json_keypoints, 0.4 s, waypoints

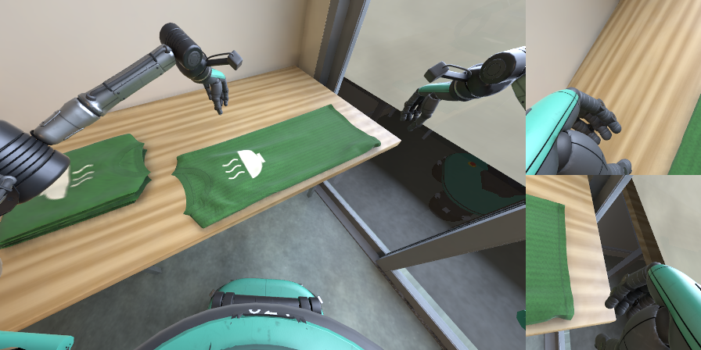R 594 -402 931, -1 0 -100, 100 -9 -1, 31, tips 15 24 124, 21 70 125, 4 70 126, -12 71 122, -27 72 109. L 645 164 933, 0 0 -100, -100 8 0, 32, tips 15 -24 124, 21 -70 125, 4 -70 125, -13 -70 122, -27 -72 109. Base. Head 3 46. Camera 143 5 1261, 58 3 -81, 5 -100 -1
{"right": {"points": [595.1, -401.6, 1051.0, 568.4, -400.0, 931.3, 619.2, -404.3, 930.7], "thumb": [15.2, 23.8, 123.9], "index": [21.1, 69.7, 125.4], "middle": [4.2, 69.9, 125.6], "ring": [-12.3, 70.8, 122.0], "little": [-27.4, 72.5, 108.9]}, "left": {"points": [645.7, 164.0, 1052.7, 619.5, 166.4, 932.8, 670.9, 162.5, 932.6], "thumb": [14.8, -23.6, 124.2], "index": [20.7, -70.3, 125.3], "middle": [4.1, -70.0, 125.0], "ring": [-12.6, -70.1, 121.9], "little": [-27.4, -72.4, 109.2]}, "base": [0.0, 0.0, 0.000], "head": [0.051, 0.798]}

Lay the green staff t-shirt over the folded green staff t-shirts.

{"right": {"points": [595.7, -402.1, 1050.3, 568.9, -400.5, 930.7, 619.5, -404.8, 930.1], "thumb": [15.2, 23.4, 124.0], "index": [21.1, 69.6, 125.4], "middle": [4.3, 69.9, 125.6], "ring": [-12.3, 70.8, 121.9], "little": [-27.3, 72.5, 108.9]}, "left": {"points": [646.0, 163.6, 1052.3, 619.8, 165.9, 932.4, 671.1, 162.0, 932.2], "thumb": [14.7, -23.7, 124.2], "index": [20.9, -71.0, 124.8], "middle": [4.0, -70.6, 124.7], "ring": [-12.6, -70.3, 121.9], "little": [-27.3, -72.5, 109.2]}, "base": [3.5, 58.1, -0.153]}
